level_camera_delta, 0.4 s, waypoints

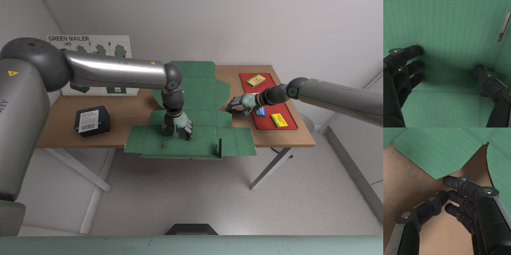R 195 571 559, -62 71 33, -61 -71 36, 0, tips 0 -7 145, 23 4 146, 0 7 148, -23 2 146. L -61 586 420, 2 100 3, -100 2 2, 75, tips 0 47 145, 23 -45 147, 0 -45 147, -23 -45 147. Base. Head 0 52. Camera 1407, 0 79 61, 100 0 0

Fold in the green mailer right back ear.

R499503501500500500501t500502499i500500500m500497499r500500500 L500515499502500502501t500502501i500485501m500500500r500499500 B500500500
